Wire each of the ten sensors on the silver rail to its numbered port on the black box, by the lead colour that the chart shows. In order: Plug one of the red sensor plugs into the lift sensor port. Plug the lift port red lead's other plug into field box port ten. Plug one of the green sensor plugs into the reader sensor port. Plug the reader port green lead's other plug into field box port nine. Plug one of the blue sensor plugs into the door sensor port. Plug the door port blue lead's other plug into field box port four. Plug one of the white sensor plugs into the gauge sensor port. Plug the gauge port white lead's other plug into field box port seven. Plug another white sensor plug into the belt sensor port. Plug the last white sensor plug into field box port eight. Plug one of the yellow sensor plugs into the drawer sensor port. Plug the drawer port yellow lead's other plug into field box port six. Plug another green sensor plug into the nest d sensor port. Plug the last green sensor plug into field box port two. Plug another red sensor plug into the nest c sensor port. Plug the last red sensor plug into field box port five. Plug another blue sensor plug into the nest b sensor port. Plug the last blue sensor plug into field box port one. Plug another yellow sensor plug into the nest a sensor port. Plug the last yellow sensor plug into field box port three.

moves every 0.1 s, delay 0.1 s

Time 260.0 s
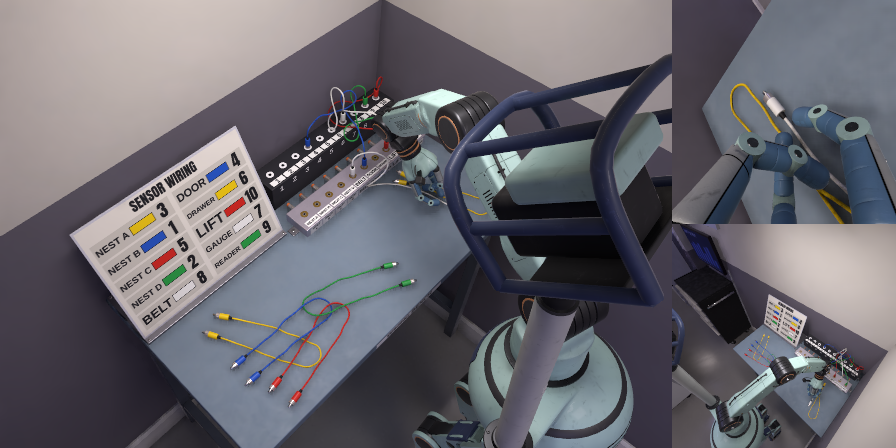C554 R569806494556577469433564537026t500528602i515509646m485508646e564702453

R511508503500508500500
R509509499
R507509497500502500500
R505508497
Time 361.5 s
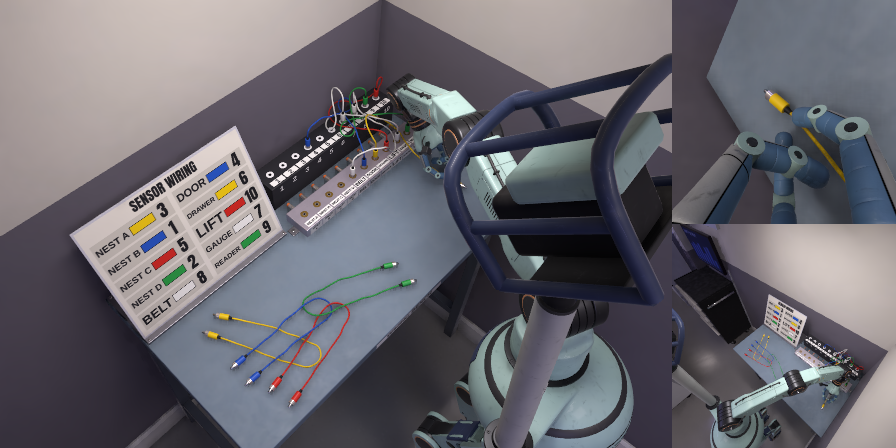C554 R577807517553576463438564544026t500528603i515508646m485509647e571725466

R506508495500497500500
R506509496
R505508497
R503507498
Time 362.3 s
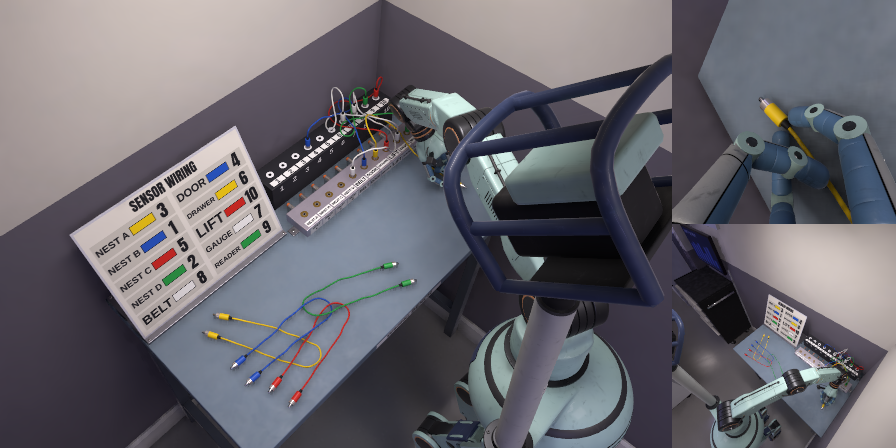C554 R580812515554576465436564542023t500528603i514505645m486504645e571722465

R501504499i502512505m498513504
Ri503516505m497517504
Ri503518505m496519504
hold
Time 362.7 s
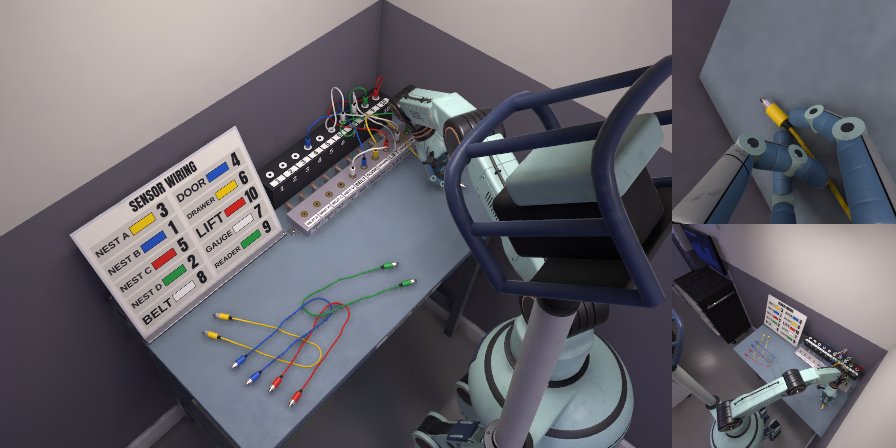C554 R580812515554576465436565542023t500528603i513507646m486507646e571722465

Ri486492494m515493494
Ri483490490m517491490
hold
Ri490498494m509499495
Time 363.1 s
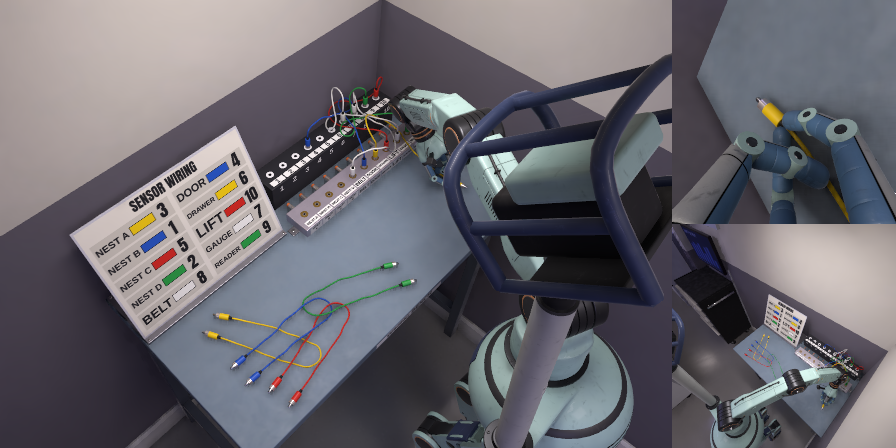C554 R580813515554576465436565542014t500528603i508501644m491502644e571723465

Ri489499495m509500496
Ri489498494m510499496
Rm511498495
hold
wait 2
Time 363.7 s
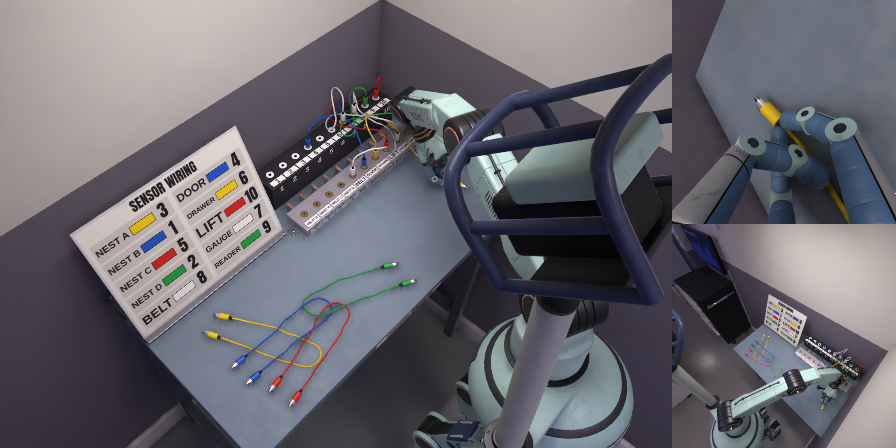C554 R580813515554576465436564542014t500528603i508500643m491500643e571723465

R500487500
R499473500501500500500
R492463502510501497500
R484460504520503494500
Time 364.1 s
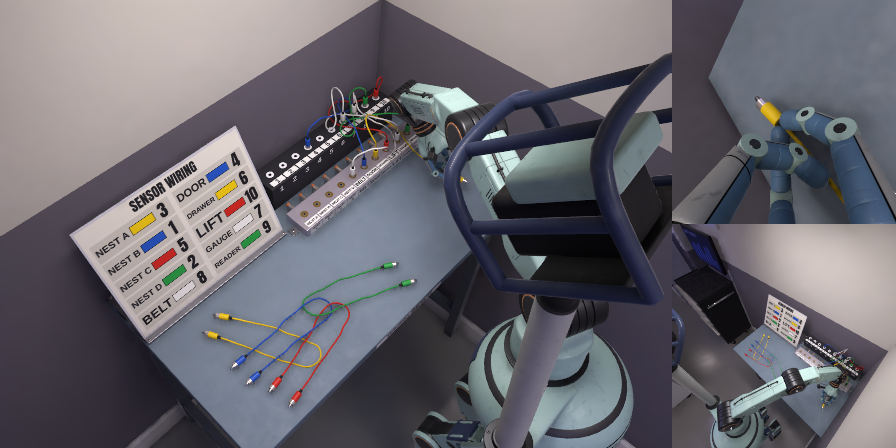C554 R580806515555577467437564544014t500528603i508500643m492500643e571719464

R476462506526503495500
R469466509528502497500
R463469511529502500500
R460472512528502503500
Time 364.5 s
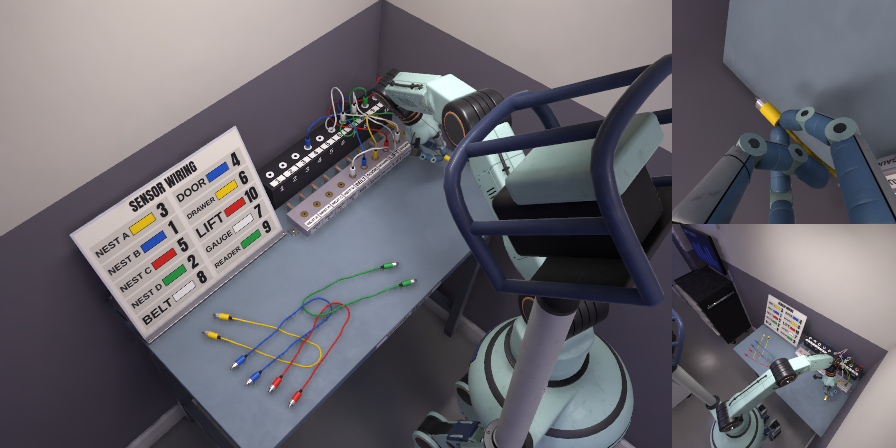C554 R568790519558581496442544568014t500528603i508500643m492500643e566701453

R458474512528502506500
R457476513528502508500
R456477514527503511500
R456479514525503514500
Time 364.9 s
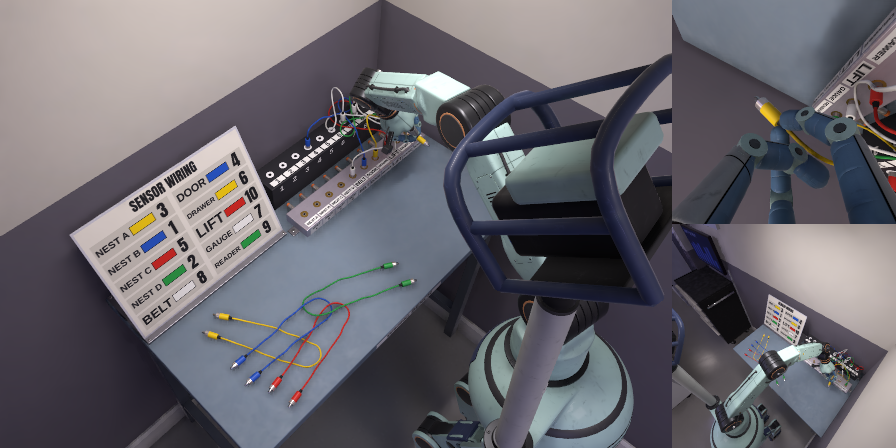C554 R549778525550582529442506582014t500528603i508500643m492500643e561690443

R456481514523502516500
R454482515522503518500
R454485515521503520500
R454487516519503521500
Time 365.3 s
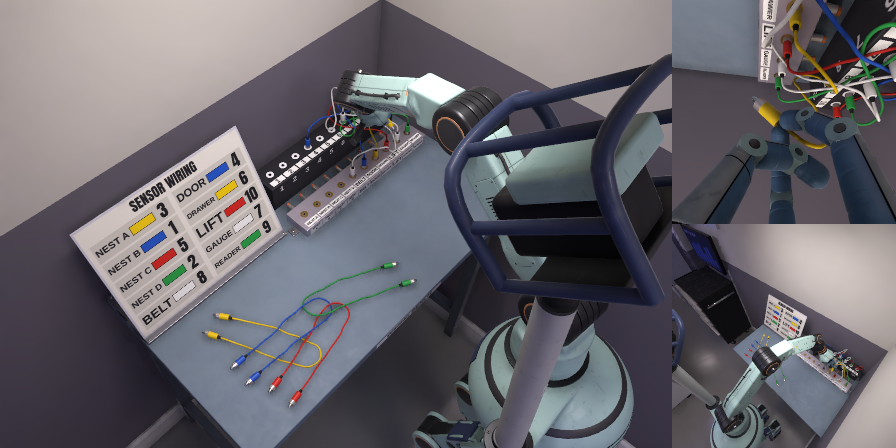C554 R528770532532578555451464579014t500528603i508500643m492500643e559686437

R455490516517503523500
R455494516515502525500
R457501515512502527500
R461508514509503526500
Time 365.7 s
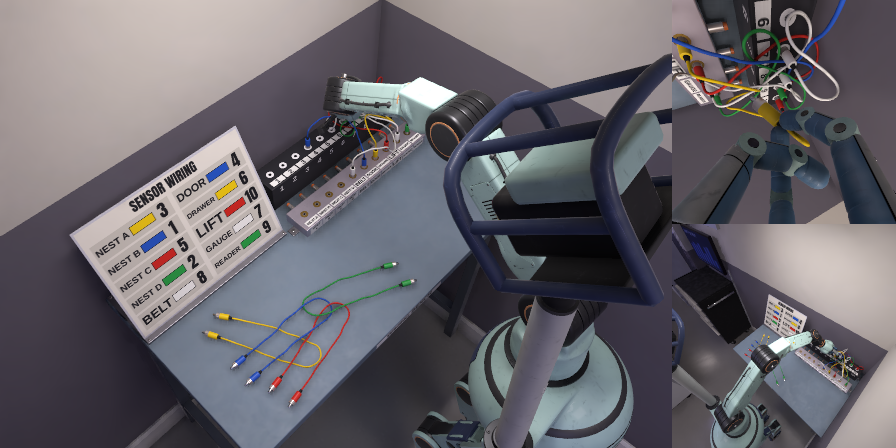C554 R507766539508570571473433569014t500528603i508500643m492500643e556687435

R473518510505503521500
R486525506502502515500
R496524503
R500518501
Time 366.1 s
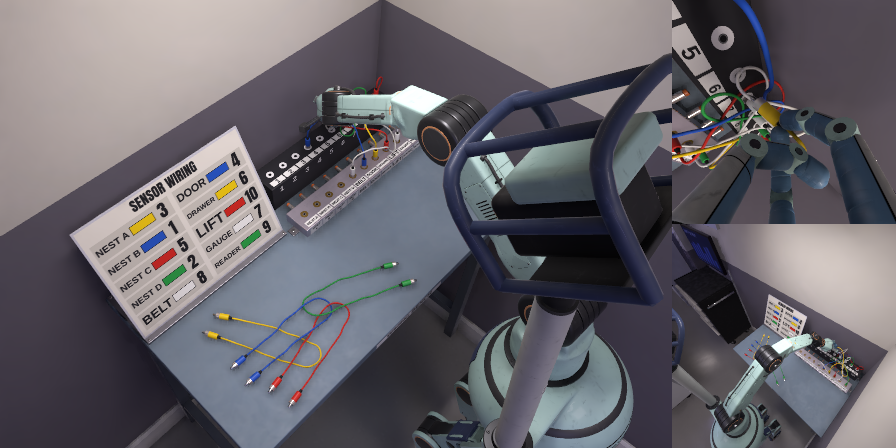C554 R497774542492566575496425566014t500528603i508500643m492500643e553692437

R500510500
R500503500500500501500
hold
R501500500
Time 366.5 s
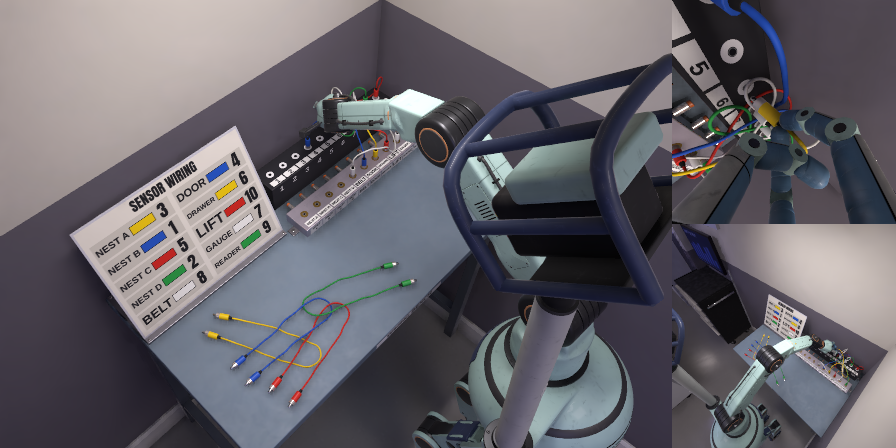C554 R496777542491565575497424565014t500528603i508500643m492500643e552694439

hold
R500501500501500500500
R501503498503500499500
R502506495505500499500
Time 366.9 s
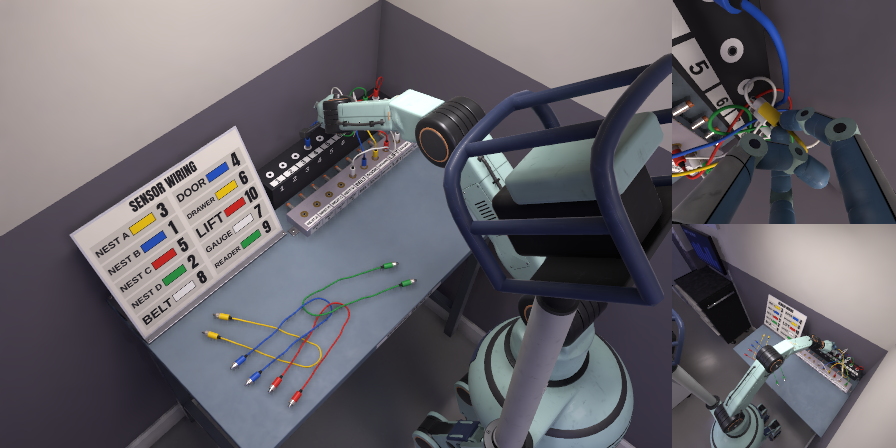C554 R497777542491565576497424565014t500528603i508500643m492500643e552694438

R503509493506500500500
R502509493507500500500
R502508495506500500500
R501506496504500500500
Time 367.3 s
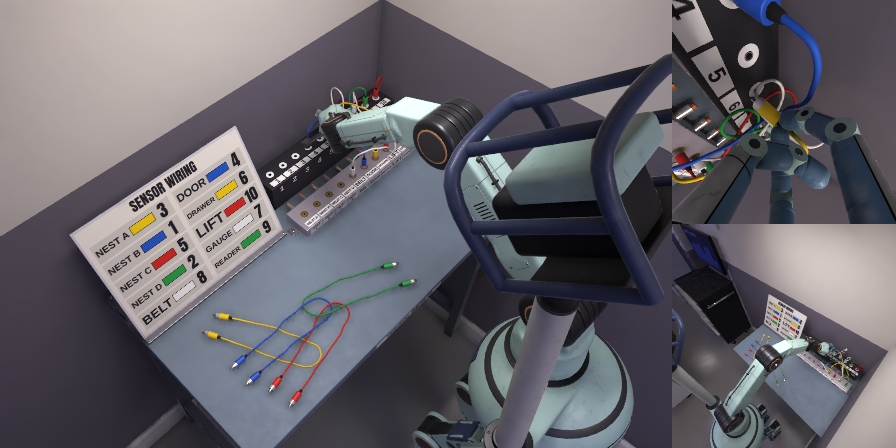C554 R498781540492557581496418557014t500528603i508500643m492500643e551694437

hold
R500501499501500500500
hold
hold
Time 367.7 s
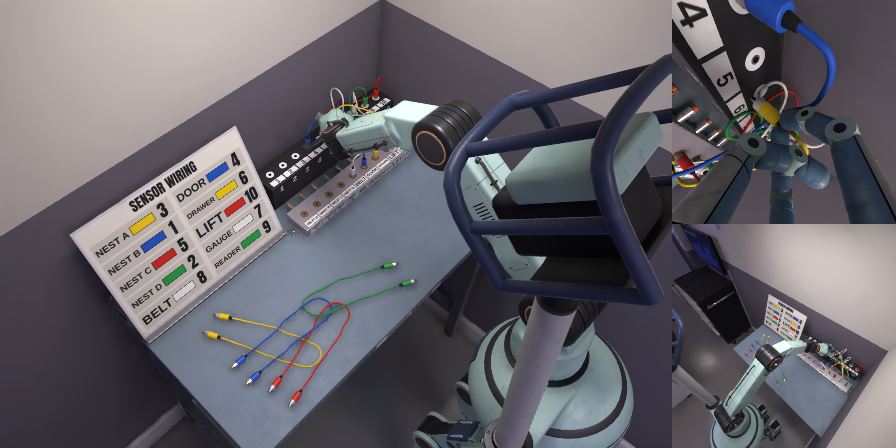C554 R498782539492555583497417555014t500528603i508500643m492500643e550694437

R499500502
R498500505
R497501507
R496500508
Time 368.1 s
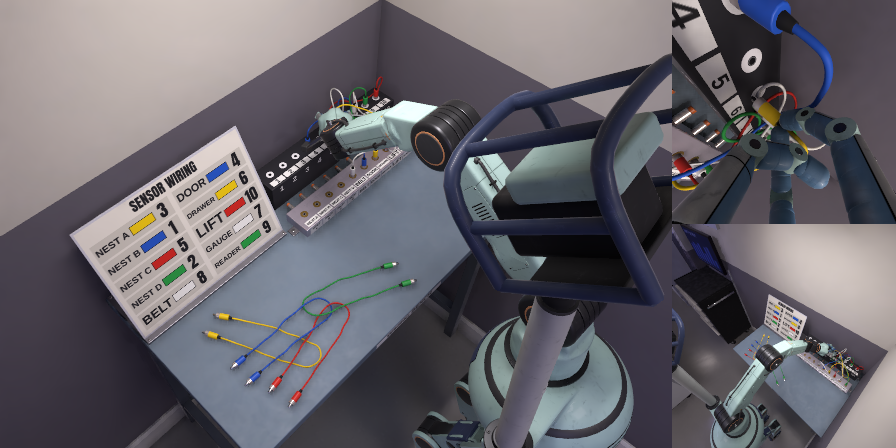C554 R497782540492555583496417555014t500528603i508500643m492500643e550695438

R496500509
R496500510
R495501510
R495500510
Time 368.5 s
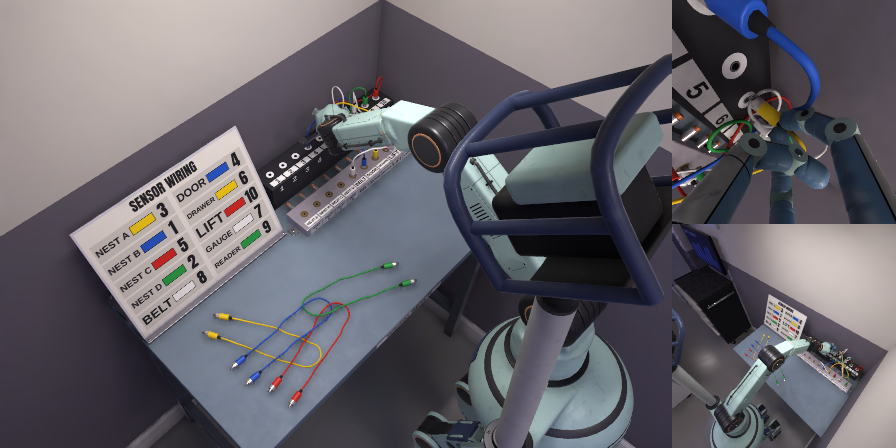C554 R495782544492555583496417555014t500528603i508500643m492500643e549698439

R495500509
R495501509
R495500508
R495500507
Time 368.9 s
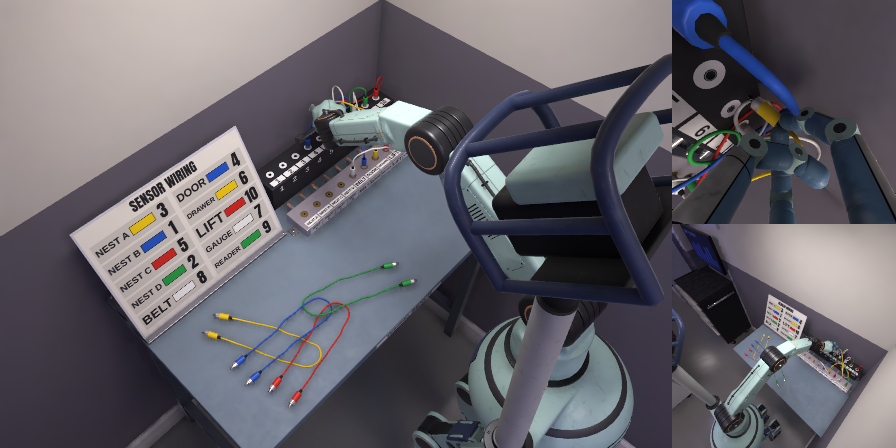C554 R493782548492555583497417555014t500528603i508500643m492500643e548702441

R497499503
R500498499
R503497495
R506498491
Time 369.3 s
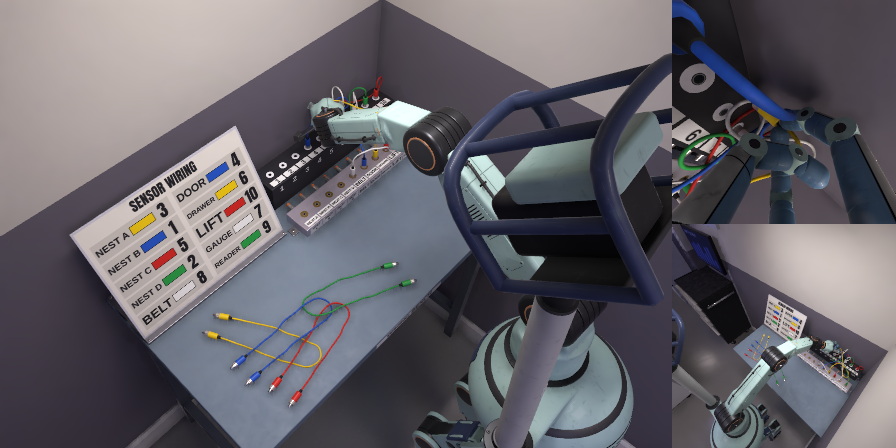C554 R492782549492555583497417555014t500528603i508500643m492500643e548703442

R507499489
R507500489
R506500490
R505500492
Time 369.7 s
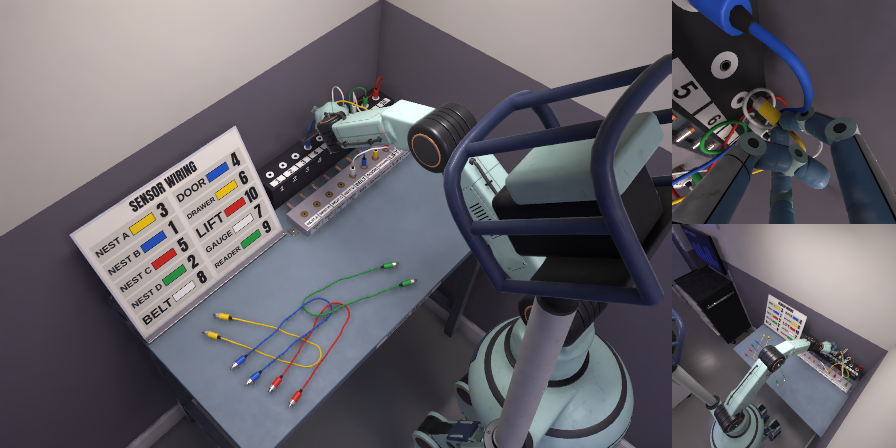C554 R495781544491555583496416555014t500528603i508500643m492500643e549698440

R504500495
R502501498
hold
hold
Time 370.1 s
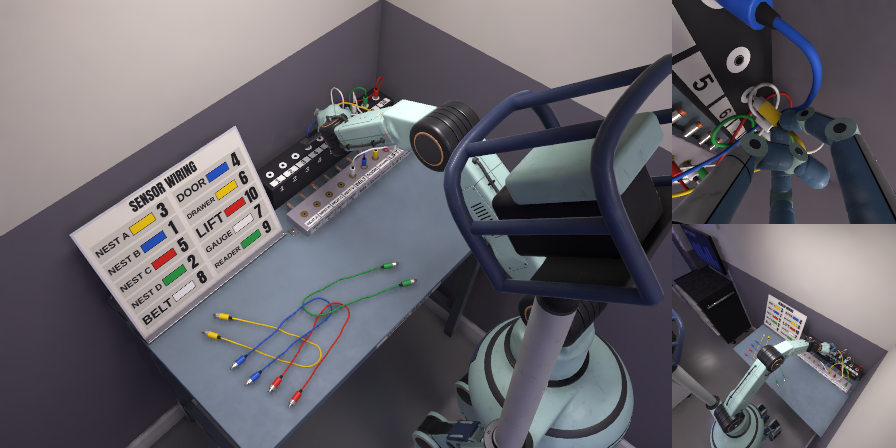C554 R497781543491555583497416555014t500528603i508500643m492500643e550696439

hold
hold
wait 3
R500501500499500499500
R499501500498500498500
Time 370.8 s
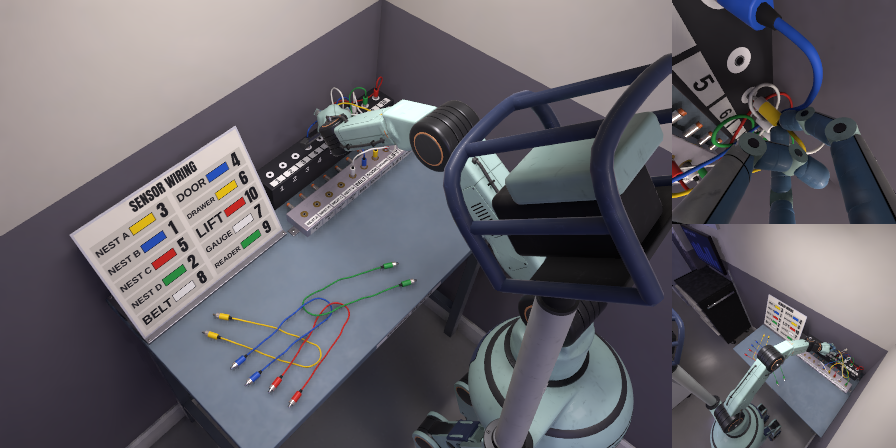C554 R497782543492555583496417555014t500528603i508500643m492500643e550696439

R500501498
R501501495
R502500493
R502500492
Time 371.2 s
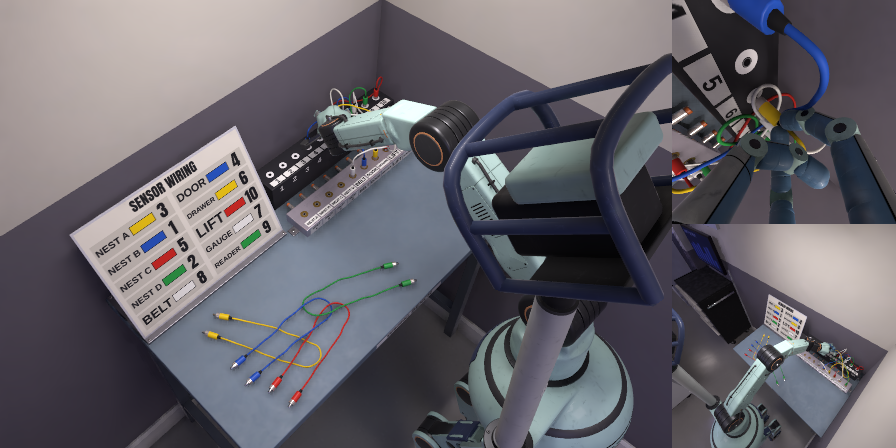C554 R497782541493557582495418556014t500528603i508500643m492500643e550696438

R501500492
R501501492
R501500492
R502500492
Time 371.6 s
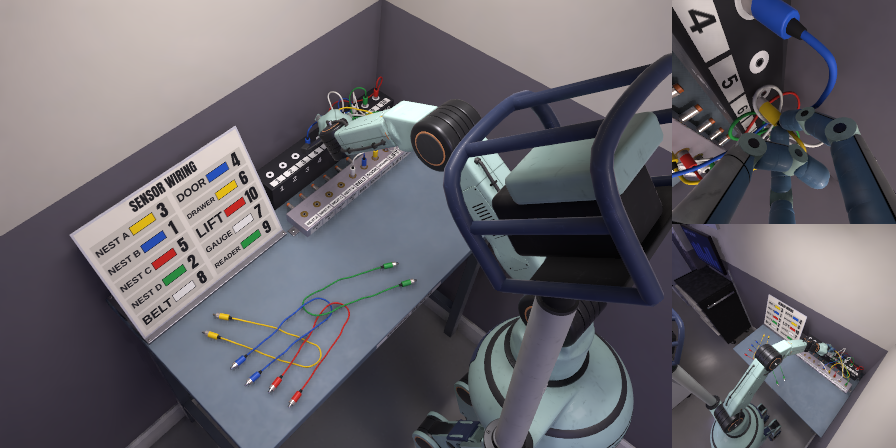C554 R498782538492556582495417556014t500528603i508500643m492500643e550694437

R501500494
R501500496
R500500501
R499498506499500500500
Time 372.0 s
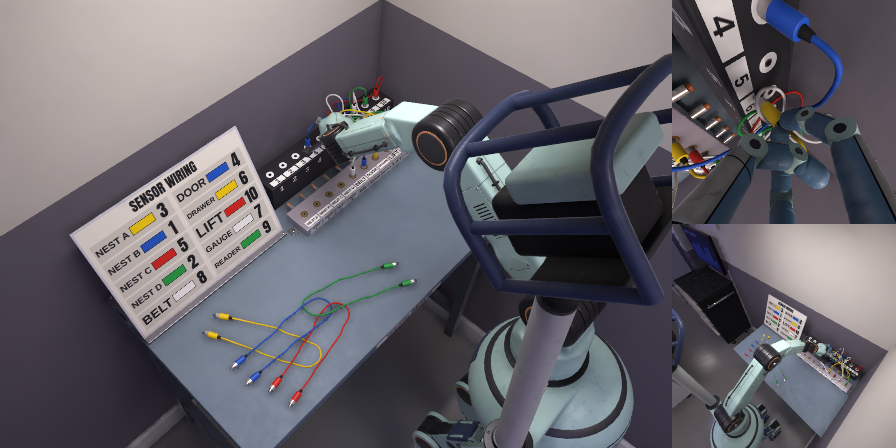C554 R498782536492557582495418556014t500528603i508500643m492500643e550692436

R498498510
R498498511
R498499511
R498500510
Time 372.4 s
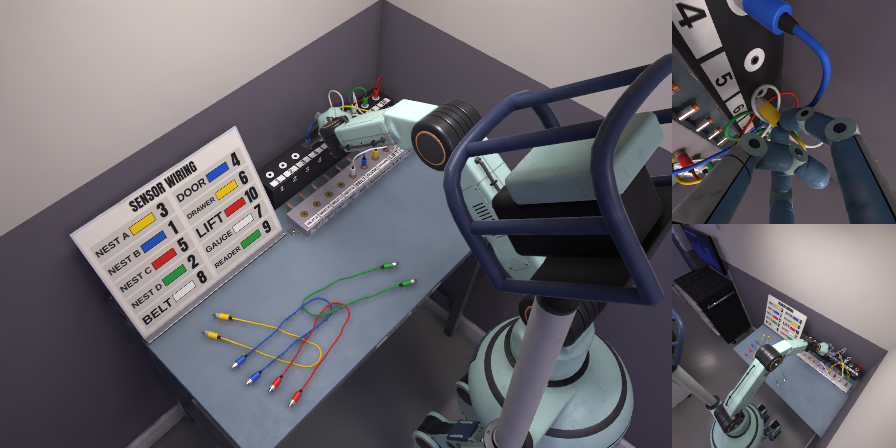C554 R497781540492557582495418557014t500528603i508500643m492500643e550694437

R499500507
R499500505
hold
hold
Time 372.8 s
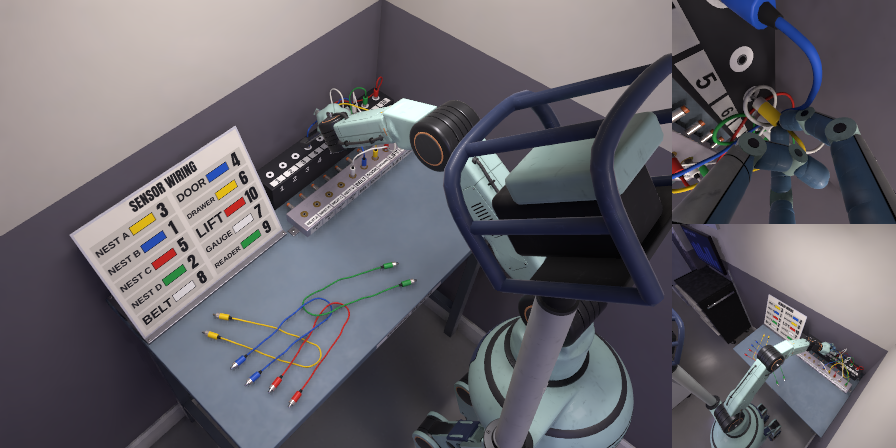C554 R497782543492557582495418557014t500528603i508500643m492500643e550696439

hold
hold
R500501499504500498500
R500501499507500498500
R499502499505500499500
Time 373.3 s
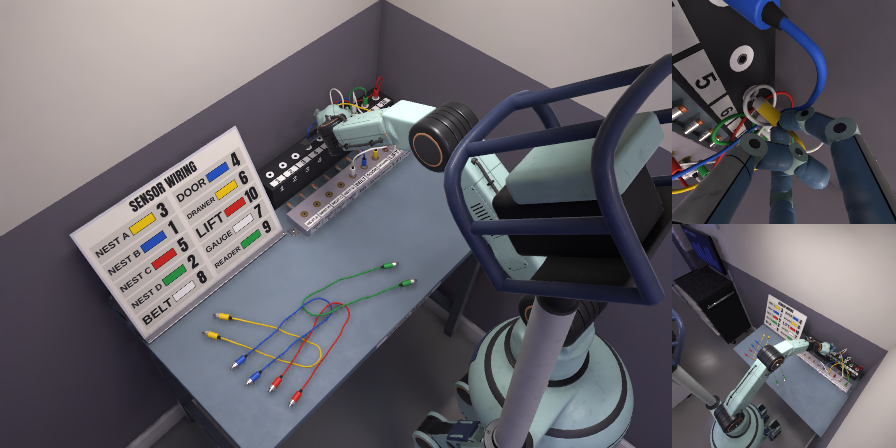C554 R497782543493554584494416554014t500528603i508500643m492500643e550697439

R499502500
R500503500
R500502500
hold
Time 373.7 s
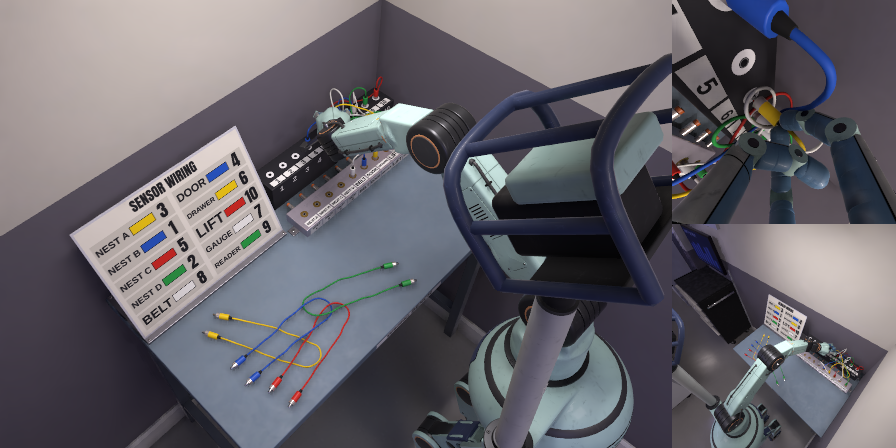C554 R497783543494552585493414551014t500528603i508500643m492500643e549698439

R500501500
hold
hold
R500503501499500500500
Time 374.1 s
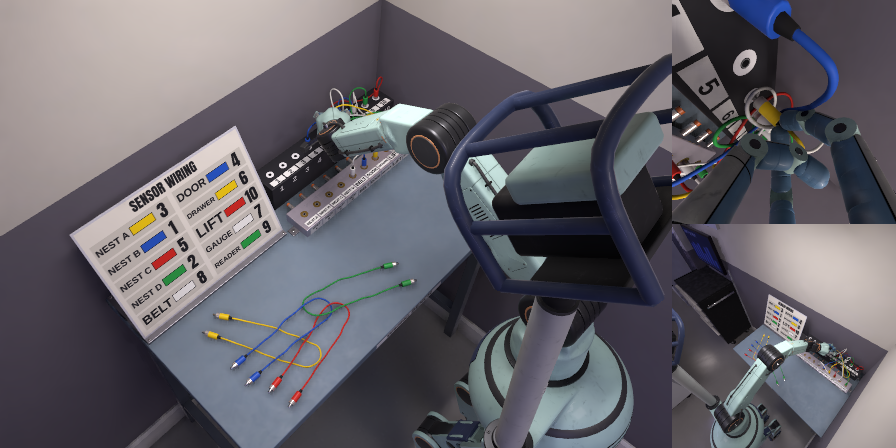C554 R497783542494552585493414551014t500528603i508500643m492500643e549698439

R500505501498500500500
R500507500498500500500
R500508500
R500508500
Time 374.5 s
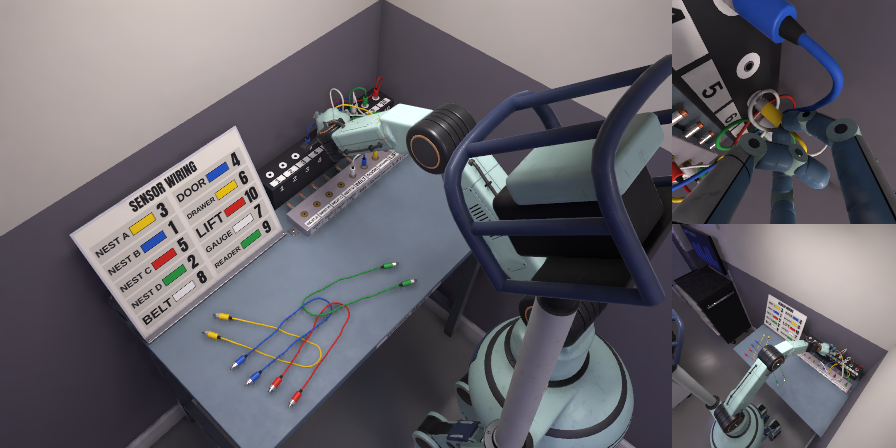C554 R497784542493553584494415553014t500528603i508502644m492502644e548698439

R500509500
R500510499
R500510499i488492492m511494494
R500512499t500500498i487490490m511493493
